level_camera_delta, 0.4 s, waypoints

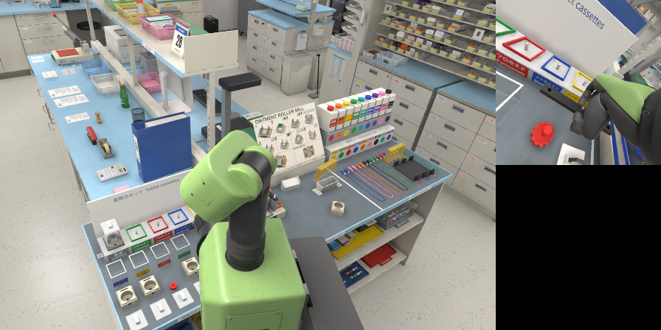R -119 1139 1129, -2 100 3, -47 -4 88, 6, tips 18 32 107, 18 60 108, 6 46 63, -11 43 56. Base. Camera 1209, 3 58 81, 100 -5 0

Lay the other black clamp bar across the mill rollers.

R380432473529536513494t500506498i501493497m500500500r500500500 B500500500
